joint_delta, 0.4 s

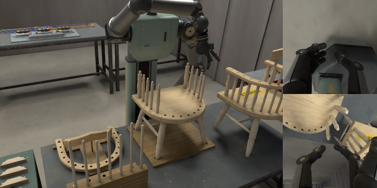R joints 127 -5 -97 93 -69 23 77, 450 169 1064, 19 17 -97, -47 88 6, 21, tips 0 -21 145, 23 102 129, 0 18 147, -23 102 129. L joints -10 29 -118 48 25 -24 -74, -140 296 322, 0 -2 -100, 100 1 0, 20, tips 0 20 145, 23 -18 146, 0 -18 146, -23 -18 146. Torso joints 665. Base. Camera 1491 -552 1566, -83 29 -48, 32 95 3

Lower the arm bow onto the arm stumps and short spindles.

R500499500499500500500585t500451502i500475516m500548502r500476515 L500500500500500500500501t500500500i500499500m500499500r500499500 B500500500
